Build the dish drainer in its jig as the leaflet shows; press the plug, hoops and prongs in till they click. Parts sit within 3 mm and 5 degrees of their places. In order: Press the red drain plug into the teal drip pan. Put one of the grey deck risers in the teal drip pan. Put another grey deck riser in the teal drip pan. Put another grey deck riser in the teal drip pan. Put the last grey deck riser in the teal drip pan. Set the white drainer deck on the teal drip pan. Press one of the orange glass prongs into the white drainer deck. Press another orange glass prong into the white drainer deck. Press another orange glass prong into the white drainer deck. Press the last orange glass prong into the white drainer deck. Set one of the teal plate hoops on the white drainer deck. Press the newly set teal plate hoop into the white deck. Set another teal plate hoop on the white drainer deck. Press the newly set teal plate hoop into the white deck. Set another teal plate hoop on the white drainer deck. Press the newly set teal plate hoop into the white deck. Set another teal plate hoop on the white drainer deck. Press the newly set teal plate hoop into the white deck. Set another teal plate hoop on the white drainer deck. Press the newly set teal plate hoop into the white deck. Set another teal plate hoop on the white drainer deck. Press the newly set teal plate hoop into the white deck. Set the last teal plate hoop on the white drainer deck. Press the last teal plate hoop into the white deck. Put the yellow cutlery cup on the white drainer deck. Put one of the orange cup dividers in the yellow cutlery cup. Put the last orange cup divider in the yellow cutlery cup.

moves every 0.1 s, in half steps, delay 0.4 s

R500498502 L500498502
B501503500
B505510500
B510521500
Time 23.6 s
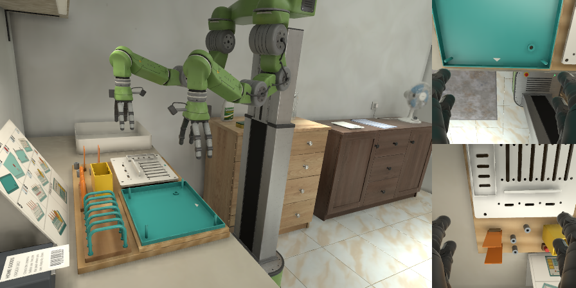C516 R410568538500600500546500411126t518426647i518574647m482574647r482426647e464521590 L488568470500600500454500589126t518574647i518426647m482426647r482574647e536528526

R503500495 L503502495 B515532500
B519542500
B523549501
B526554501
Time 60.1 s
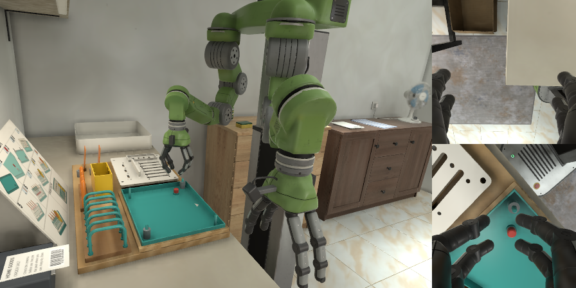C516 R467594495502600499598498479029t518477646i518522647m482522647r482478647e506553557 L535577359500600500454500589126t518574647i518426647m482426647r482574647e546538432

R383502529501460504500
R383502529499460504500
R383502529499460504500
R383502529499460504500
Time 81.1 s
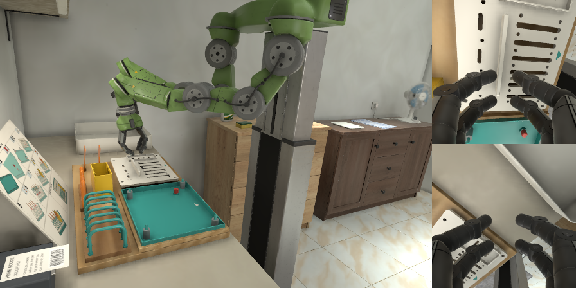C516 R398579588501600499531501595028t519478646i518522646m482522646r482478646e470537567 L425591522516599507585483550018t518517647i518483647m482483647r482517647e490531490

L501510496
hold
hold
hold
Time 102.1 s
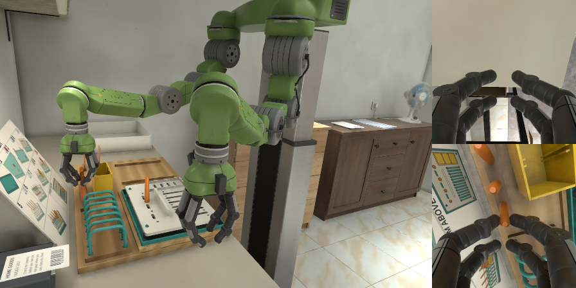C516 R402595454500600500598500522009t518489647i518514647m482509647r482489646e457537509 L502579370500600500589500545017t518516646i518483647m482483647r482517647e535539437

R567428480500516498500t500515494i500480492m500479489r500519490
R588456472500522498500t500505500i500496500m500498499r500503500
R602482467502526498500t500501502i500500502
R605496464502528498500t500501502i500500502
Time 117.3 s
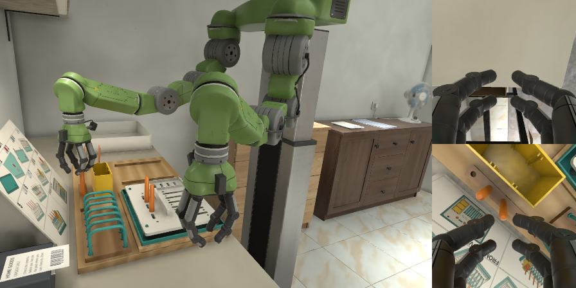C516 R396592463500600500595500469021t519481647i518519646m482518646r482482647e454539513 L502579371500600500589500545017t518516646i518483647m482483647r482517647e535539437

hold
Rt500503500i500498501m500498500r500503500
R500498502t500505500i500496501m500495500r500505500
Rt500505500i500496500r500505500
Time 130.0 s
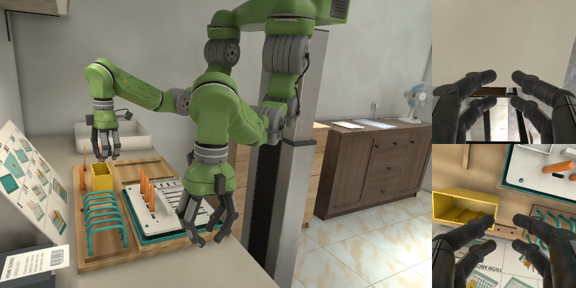C516 R412579468500600501567500426021t519481647i518519647m482518647r482482647e463539519 L502579370500600500589500545017t518516646i518483647m482483647r482517647e535539437

R473542509
R496528503
R502510502
R502500502498500500500
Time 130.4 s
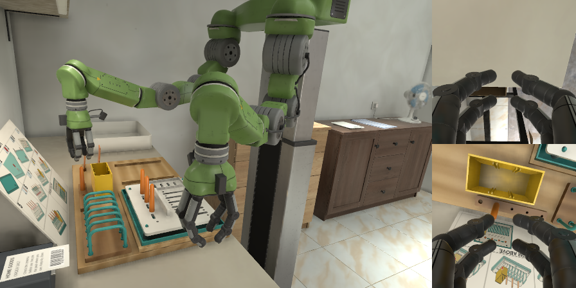C516 R391583473501600501567500426021t519481647i518519647m482518647r482482647e451534518 L502579371500600500589500545017t518516646i518483647m482483647r482517647e535539437

R503500504
hold
R503504504e497510496
R502514502
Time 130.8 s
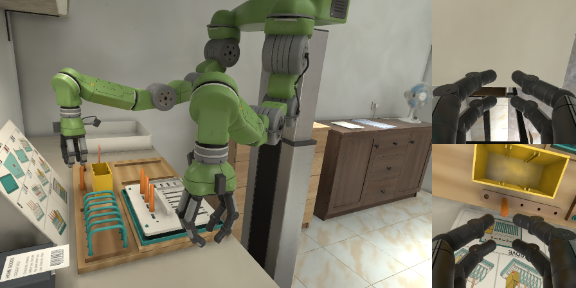C516 R389588473500600500567500426021t519481647i518519647m482518647r482482647e451536518 L502579371500600500589500545017t518516646i518483647m482483647r482517647e535539437

R504526501
R502528502
R503528504t500503500i500497500m500497500r500503500
R501518504t500506500i500495500m500495500r500505500
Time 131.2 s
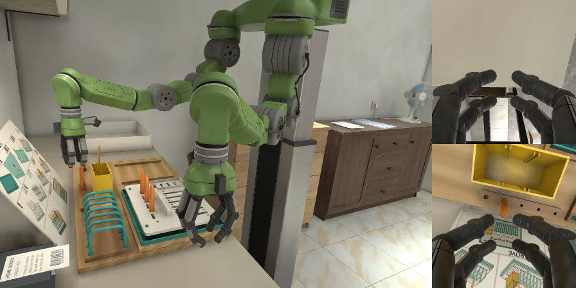C516 R389589473500600500567500426021t519481647i518519647m482518647r482482647e451538518 L502579371500600500589500545017t518516646i518483647m482483647r482517647e535539437

R501510504i500495500m500495500r500505500
R501504504t500506500i500495500m500495500r500505500
Rt500506500i500495500m500495500r500505500
Rt500501500i500497500m500495500r500505500
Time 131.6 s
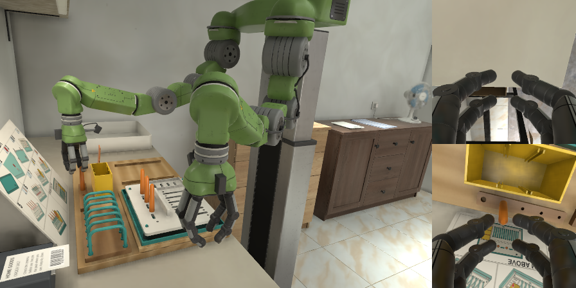C516 R389595473500600500567500426018t519483647i518517647m482517647r482483647e452540519 L502579371500600500589500545017t518516646i518483647m482483647r482517647e535539437

Ri500499500m500494500r500505500
Ri500499499m500494500r500506500
R502496502t500505498i500495498m500497498r500503498
R502484502t500510496i500487495m500491495r500509495
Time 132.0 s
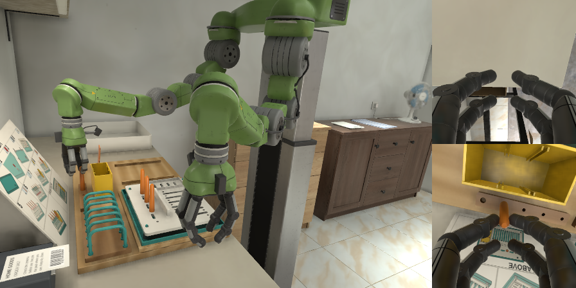C516 R389596473500600500567500426009t519488647i518514647m482511647r482488647e452540519 L502579371500600500589500545017t518516646i518483647m482483647r482517647e535539437

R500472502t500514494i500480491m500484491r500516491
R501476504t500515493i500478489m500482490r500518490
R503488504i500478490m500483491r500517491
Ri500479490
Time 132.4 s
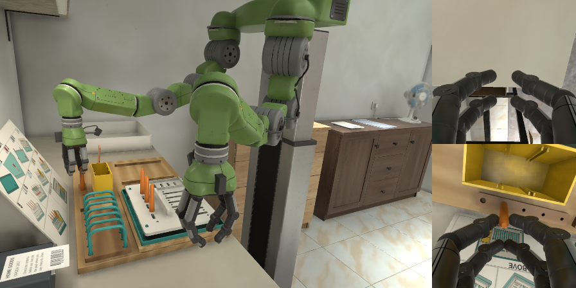C516 R389596473500600500567500426008t519488647i518513647m482506646r482493646e452540519 L502579371500600500589500545017t518516646i518483647m482483647r482517647e535539437

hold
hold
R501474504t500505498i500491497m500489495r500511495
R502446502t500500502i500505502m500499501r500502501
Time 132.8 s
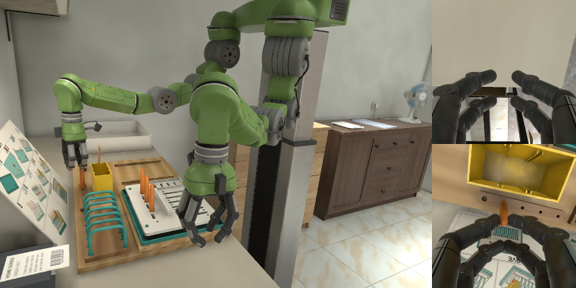C516 R389592473500600500567500426006t519490647i518512646m482505645r482494645e452539519 L502579371500600500589500545017t518516646i518483647m482483647r482517647e535539437

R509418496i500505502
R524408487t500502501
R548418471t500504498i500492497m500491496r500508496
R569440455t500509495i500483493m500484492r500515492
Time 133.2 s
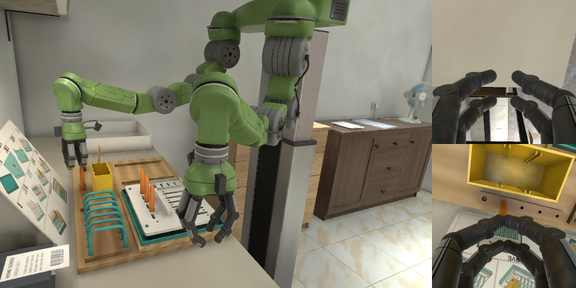C516 R389588473500600500567500426000t519494645i518506645m482505646r482494645e451537518 L502579370500600500589500545017t518516646i518483647m482483647r482517647e535539437

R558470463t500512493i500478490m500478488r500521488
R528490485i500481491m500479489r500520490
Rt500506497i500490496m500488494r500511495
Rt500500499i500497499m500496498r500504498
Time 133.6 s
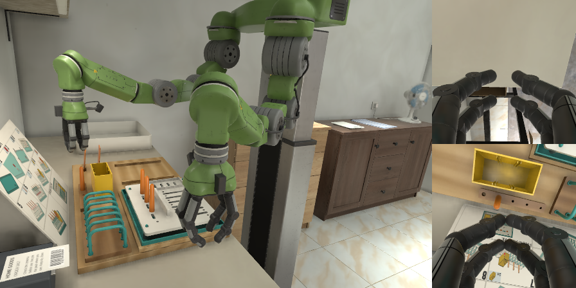C516 R394573470499600499567500426000t519495646i518509646m482506647r482494647e453532516 L502579371500600500589500545017t518516646i518483647m482483647r482517647e535539437

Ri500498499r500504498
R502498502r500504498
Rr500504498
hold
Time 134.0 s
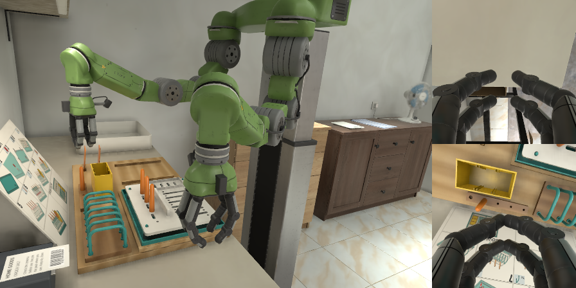C516 R401570465500600500567500426000t519495646i518506645m482505646r482494646e456531514 L502579370500600500589500545017t518516646i518483647m482483647r482517647e535539437

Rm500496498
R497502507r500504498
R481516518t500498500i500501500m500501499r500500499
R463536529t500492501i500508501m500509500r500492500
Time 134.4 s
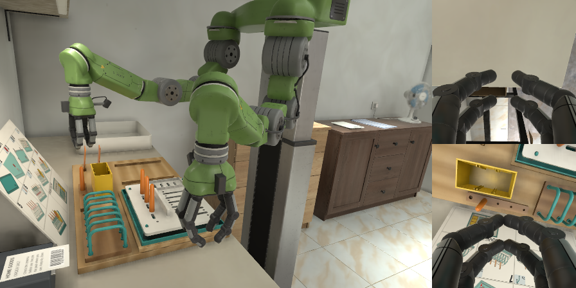C516 R401570465500600500567500426000t519493646i518507645m482506646r482493646e456531514 L502579371500600500589500545017t518516646i518483647m482483647r482517647e535539437

R448556540t500488501i500512501m500514500r500487500
R445568543i500511501r500488501
R461566532
R482554515m500502500
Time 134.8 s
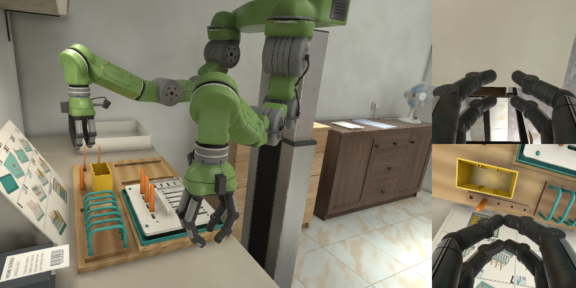C516 R400571466500600500567500426000t519493646i518507646m482506646r482493646e456531515 L502579370500600500589500545017t518516646i518483647m482483647r482517647e535539437

R499530504r500499500
R503510504
Rr500501500
Ri500499500m500499500
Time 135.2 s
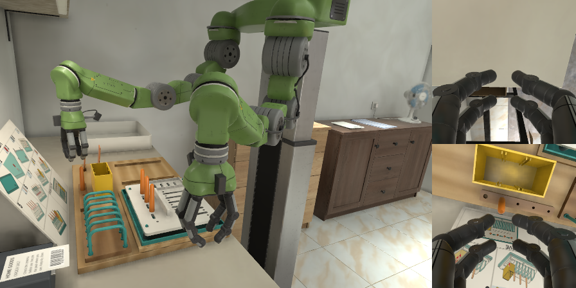C516 R389586473501600500567500426021t519481647i518519647m482520646r482481647e451537518 L502579371500600500589500545017t518516646i518483647m482483647r482517647e535539437

R500500502
R500514502
R502528502
R503532504
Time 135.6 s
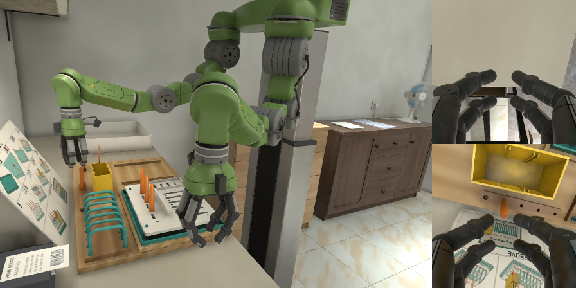C516 R389588474500600500567500426022t519481647i518519647m482520646r482480647e451538518 L502579370500600500589500545017t518516646i518483647m482483647r482517647e535539437

R503528504t500503500i500497500m500498500r500503500
R503518504t500505500i500495500m500496500r500505500
R502510502t500505500i500495500r500505500
Rt500505500i500495500m500496500r500505500
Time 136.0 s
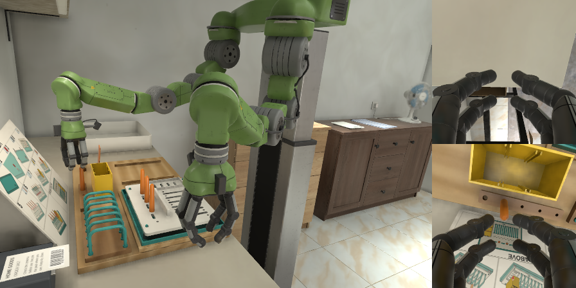C516 R389593473500600500567500426021t519481647i518518647m482519646r482481647e451540518 L502579371500600500589500545017t518516646i518483647m482483647r482517647e535539437

Rt500505500i500495500m500496500r500505500
R501498504t500505500i500495500m500496500r500505500
Rt499500500i500500499m500496501r500505500
Rm500496500r500505500
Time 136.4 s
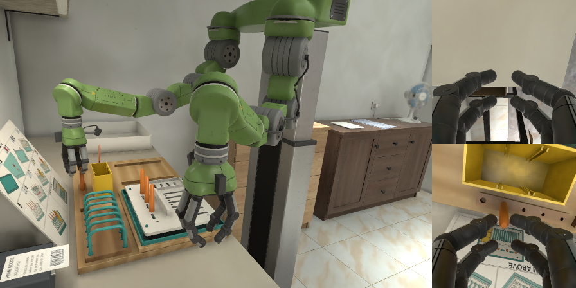C516 R389596473500600500567500426013t519485647i518515647m482516646r482485647e452541519 L502579371500600500589500545017t518516646i518483647m482483647r482517647e535539437

Rt500499499m500495500r500505500
Rm500494500r500504500
Rm500495500
Rt500506498i500493498m500494497r500507497
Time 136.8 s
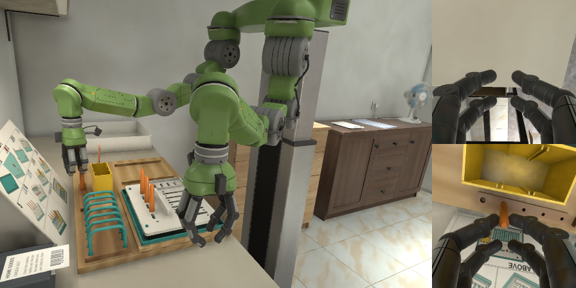C516 R389596473500600500567500426009t519488648i518513648m482512647r482491647e452541519 L502579371500600500589500545017t518516646i518483647m482483647r482517647e535539437

Rt500511495i500486494m500487492r500515492
Rt500515494i500480491m500481489r500521488
Rm500482490
R500496502r500519490
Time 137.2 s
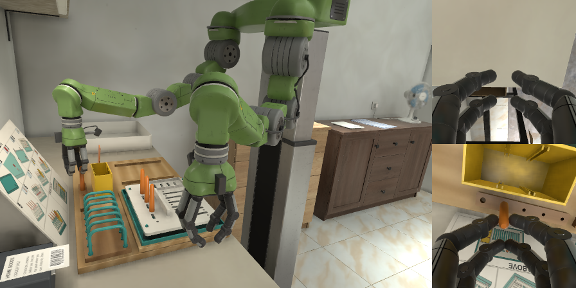C516 R389596473500600500567500426009t519487646i518513646m482507647r482494647e452541519 L502579371500600500589500545017t518516646i518483647m482483647r482517647e535539437

R502484502
R503472504
R503476504
hold
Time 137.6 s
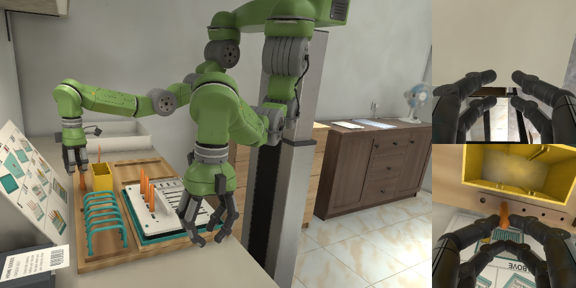C516 R389596473500600500567500426006t519490646i518512646m482506646r482496646e452541519 L502579371500600500589500545017t518516646i518483647m482483647r482517647e535539437

hold
R500498502
R500494502
R502472502
